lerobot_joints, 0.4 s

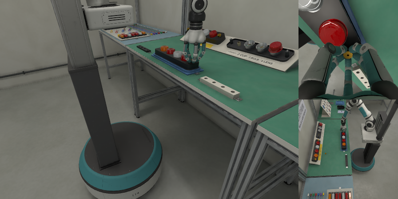R joints 27 39 122 1 20 53, 438 -188 868, 0 0 -100, 16 -99 0, 19, tips 0 -18 146, 16 -6 146, 13 11 146, -10 14 146, -18 -4 147. Torso joints 771. Base. Camera -92 -882 1167, 31 79 -53, 92 -40 -6
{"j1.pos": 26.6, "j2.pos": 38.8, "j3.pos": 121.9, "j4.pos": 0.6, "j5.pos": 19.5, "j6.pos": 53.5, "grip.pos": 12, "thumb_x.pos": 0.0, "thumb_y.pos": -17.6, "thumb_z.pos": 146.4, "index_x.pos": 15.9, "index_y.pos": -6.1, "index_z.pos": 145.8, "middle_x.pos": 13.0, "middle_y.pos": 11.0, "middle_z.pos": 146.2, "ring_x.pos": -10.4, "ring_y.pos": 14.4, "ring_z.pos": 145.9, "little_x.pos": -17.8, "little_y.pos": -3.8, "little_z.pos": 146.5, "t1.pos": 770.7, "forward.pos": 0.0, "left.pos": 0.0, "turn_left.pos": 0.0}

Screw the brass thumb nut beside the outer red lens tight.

{"j1.pos": 26.4, "j2.pos": 35.4, "j3.pos": 123.0, "j4.pos": 0.5, "j5.pos": 21.8, "j6.pos": 54.1, "grip.pos": 14, "thumb_x.pos": 0.0, "thumb_y.pos": -19.6, "thumb_z.pos": 146.3, "index_x.pos": 17.2, "index_y.pos": -6.6, "index_z.pos": 146.0, "middle_x.pos": 14.4, "middle_y.pos": 13.6, "middle_z.pos": 146.2, "ring_x.pos": -11.9, "ring_y.pos": 16.2, "ring_z.pos": 145.8, "little_x.pos": -19.7, "little_y.pos": -4.6, "little_z.pos": 146.1, "t1.pos": 770.8, "forward.pos": 0.1, "left.pos": 0.0, "turn_left.pos": 0.0}
